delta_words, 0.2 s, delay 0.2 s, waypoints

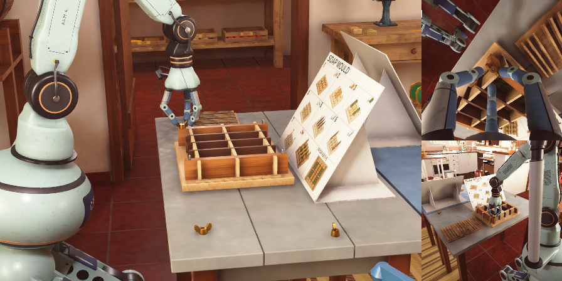R -89 521 1784, 1 100 0, 95 -1 30, 33, tips 0 -26 146, 21 12 146, -21 12 147. Base. Camera 622, -1 31 95, 100 3 0

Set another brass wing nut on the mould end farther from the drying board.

R up 14 near 3 open 4t500498500i503501500m498501500 B500500500
